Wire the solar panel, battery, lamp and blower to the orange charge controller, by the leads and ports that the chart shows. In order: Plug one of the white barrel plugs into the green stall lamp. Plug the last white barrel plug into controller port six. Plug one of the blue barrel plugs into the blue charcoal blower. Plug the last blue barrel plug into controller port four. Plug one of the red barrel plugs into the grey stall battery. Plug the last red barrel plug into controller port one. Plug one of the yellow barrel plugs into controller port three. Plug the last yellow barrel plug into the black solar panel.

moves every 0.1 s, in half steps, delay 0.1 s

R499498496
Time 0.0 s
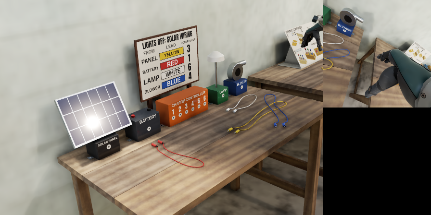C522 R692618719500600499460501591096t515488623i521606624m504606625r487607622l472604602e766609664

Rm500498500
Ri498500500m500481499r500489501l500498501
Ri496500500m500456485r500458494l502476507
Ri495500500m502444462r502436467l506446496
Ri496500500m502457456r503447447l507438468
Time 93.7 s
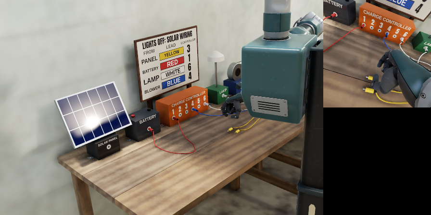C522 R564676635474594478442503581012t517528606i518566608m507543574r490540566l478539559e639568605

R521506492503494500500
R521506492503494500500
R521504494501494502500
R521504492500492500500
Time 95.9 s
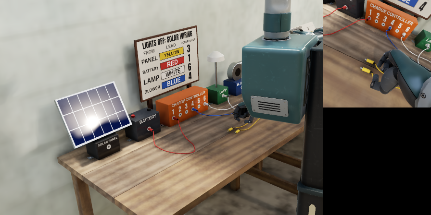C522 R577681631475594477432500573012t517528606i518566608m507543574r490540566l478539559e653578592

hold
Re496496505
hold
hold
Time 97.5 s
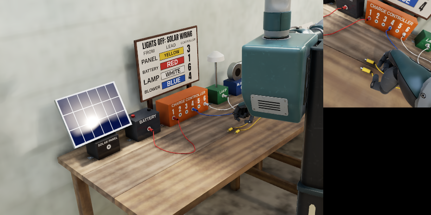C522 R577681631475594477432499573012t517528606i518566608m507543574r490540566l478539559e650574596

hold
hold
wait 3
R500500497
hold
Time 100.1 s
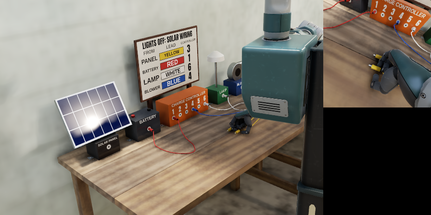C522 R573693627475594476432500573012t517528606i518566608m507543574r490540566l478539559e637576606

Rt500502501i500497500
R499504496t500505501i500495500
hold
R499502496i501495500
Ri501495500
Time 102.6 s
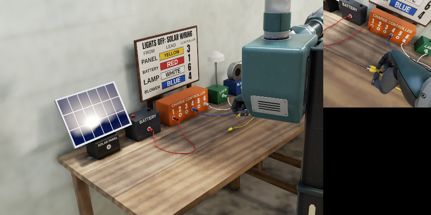C522 R573670627475594476432500573002t518534606i519556608m507544564r490541558l478542552e648562597

R498504491
hold
hold
hold
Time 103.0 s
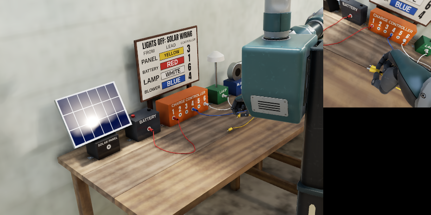C522 R573671627475594476432500573002t518534606i519556608m507544564r490541557l478542552e648563597

hold
R496492495
R496476495e498480501
R498460494e498462501
R499448496e497448502
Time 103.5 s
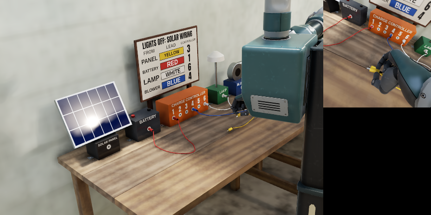C522 R573669626475594476432500573002t518534606i519556608m507544564r490541557l478542552e649561596

R498448494e494446505
R496454495e495452504
R496466495e496466505
Re496482505
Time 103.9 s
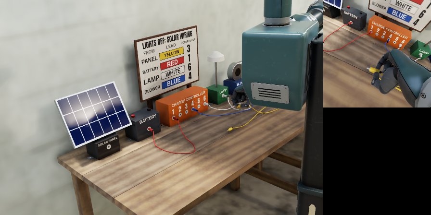C522 R573658626475594476432500573002t518534606i519556608m507544564r490541557l478542552e649551596

R499496496
hold
hold
hold
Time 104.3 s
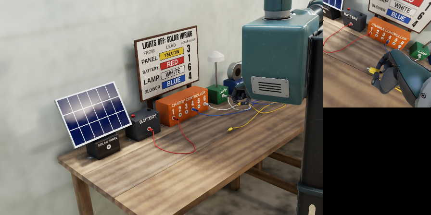C522 R573656627475594476432500573002t518534606i519556608m507544564r490541557l478542552e648549597

R494498499500504500500
R491498502500508500500
R488498501502510499500
R486500501502512499500
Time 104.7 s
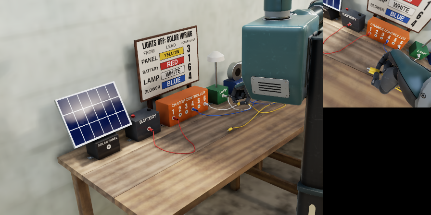C522 R572656627474594476434501575002t518534606i519556608m507544564r490541557l478542552e650551595

R482504506499518498500
R477508512499522498500
R476510515499524498500e499546496
R475510516499524498500t501503499r500501500e489532508
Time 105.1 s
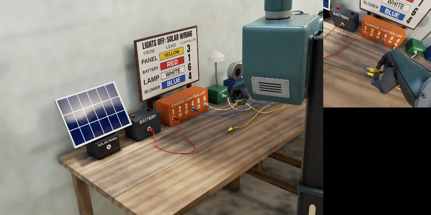C522 R569657629473594479443502582002t518534606i519556608m507544564r490541557l478542552e655563590

R473512518499528498500e476512525
R470512520499532498500e458490547
R468512521497534500500e443472560
R464518525494540499500
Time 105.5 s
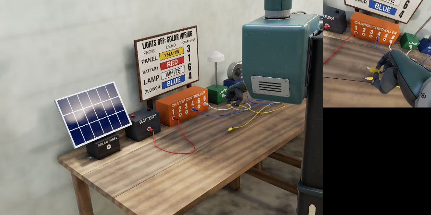C522 R564660633470594483460503592002t518534606i519556608m507544564r490542557l478542552e651566594

R454522532494548499500
R448524537496554501500i501495497e385478574
R446526535496556501500t501504498m500500499r500501499
R449528536496556501500t501505497i501494496l500500499e398512544
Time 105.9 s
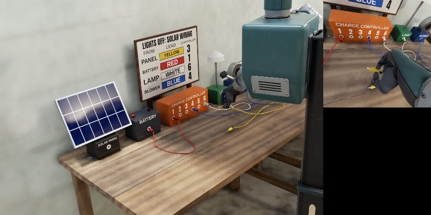C522 R555664640466594490490507599002t518534606i519556608m507544564r490542557l478542552e631560610

R449526536494556499500t501506497i501493496m500501499e411528532
R452530533493556500500t501507497r500500499e417540522
R450530533494554502500t500508497i501492496e418540517
R448530534495554504500m500500499e420548510
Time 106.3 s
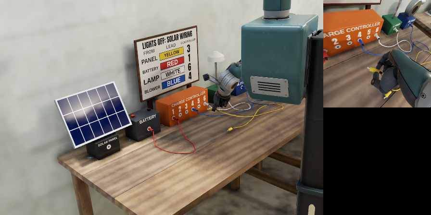C522 R544670649464593500530511595002t519534606i519556607m507545563r490543557l478542551e612565617

R449530536495556504500t501509496e422554503
R451530534495552504500i502491495e422550499
R452528536497546502500
R453524538498534501500
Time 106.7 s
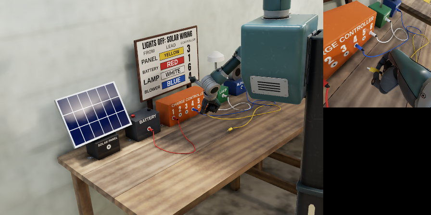C522 R534678657464593510563516576001t519534606i519556608m507545562r490543556l478542551e595575618

R459518538498520501500
R470512530500510500500
R480504523
R490502510t501508496i501492495
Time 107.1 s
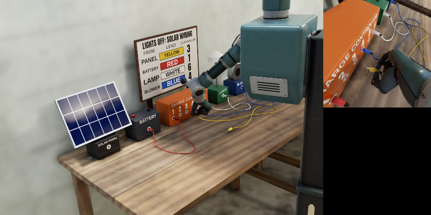C522 R525682665465593515575518564001t519534606i520556608m507545562r490543556l478542551e582581616

Rt500505498i500494497r500501499
Rt500504499i500496498
R500498497m500500501r500500501
Rl501500501
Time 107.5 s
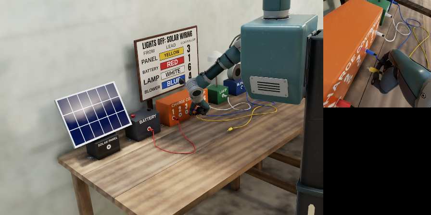C522 R524683667466593516575517564002t519534607i519556608m507545562r490543556l478542551e580582616

R497498502m500500502
R493498510
R491500514
R491500514498502501500
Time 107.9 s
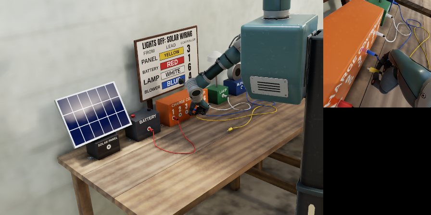C522 R523683668466593516575517564002t518534607i519556608m507545564r490543557l479542552e579583615

R492498513t500505497
R493498510499500498500
R493498508
R493498508
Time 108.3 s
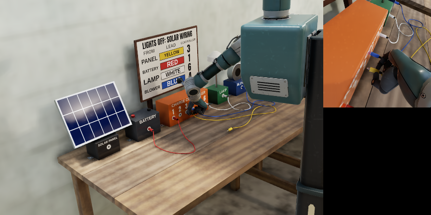C522 R521683671466593515576518563002t518534607i519556608m507545564r490543557l479542552e576584615

R492498506
R494496505
hold
R497496500t500505498i501494498
